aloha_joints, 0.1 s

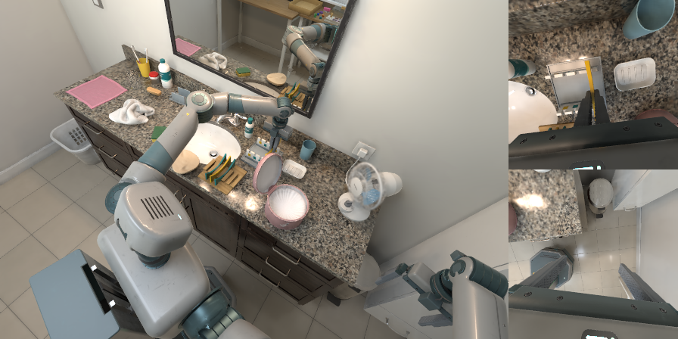R joints -15 129 14 96 127 -83 14, 509 -513 253, 0 0 -100, 0 -100 0, 128. L joints 104 27 -104 68 104 -88 55, 740 211 100, 0 0 -100, 26 -97 0, 7. Torso joints 621. Base. Camera 62 -258 984, 47 39 -80, 74 -67 10
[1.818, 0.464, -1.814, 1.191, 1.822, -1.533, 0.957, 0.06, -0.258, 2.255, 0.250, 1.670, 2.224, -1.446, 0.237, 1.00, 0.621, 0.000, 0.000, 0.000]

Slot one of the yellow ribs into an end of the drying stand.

[1.814, 0.474, -1.810, 1.201, 1.825, -1.525, 0.966, 0.00, -0.258, 2.255, 0.250, 1.671, 2.224, -1.446, 0.237, 1.00, 0.621, 0.000, 0.000, 0.000]
